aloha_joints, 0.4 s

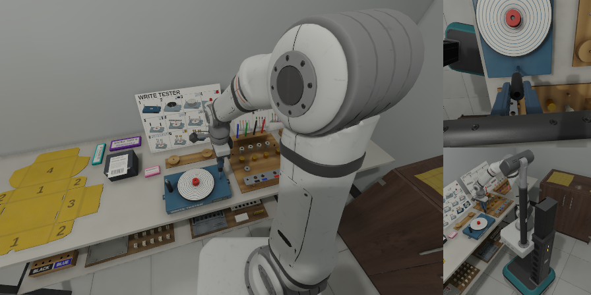R joints -23 11 125 1 47 97, 417 154 1008, -4 -1 -100, 96 26 -5, 19. Torso joints 514. Base. Camera 2 150 1544, 68 0 -74, 0 -100 0
[-0.403, 0.191, 2.175, 0.009, 0.821, 1.700, 0.17, 0.514, 0.000, 0.000, 0.000]

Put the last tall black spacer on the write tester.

[-0.409, 0.211, 2.238, -0.001, 0.690, 1.713, 0.12, 0.514, 0.000, 0.000, 0.000]
